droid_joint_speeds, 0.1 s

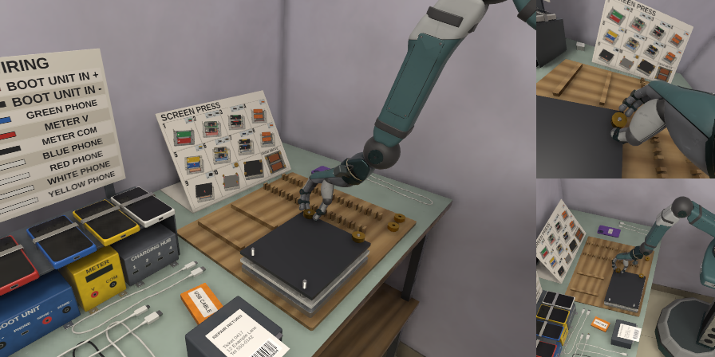R joints -15 52 113 -27 34, 592 173 84, 7 36 -93, 98 -20 0, 35, tips 15 22 124, 24 72 125, 6 71 125. Torso joints 742. Base. Camera 82 735 563, 68 -57 -46, -63 -77 1

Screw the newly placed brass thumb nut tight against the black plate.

[-0.01, 0.01, -0.06, 0.09, -0.20, 0.64, 0.000, 0.000, 0.000, 0.000, 0.000, 0.000, 0.000, 0.000, 0.000, 0.000, 0.000, 0.000, 0.00]
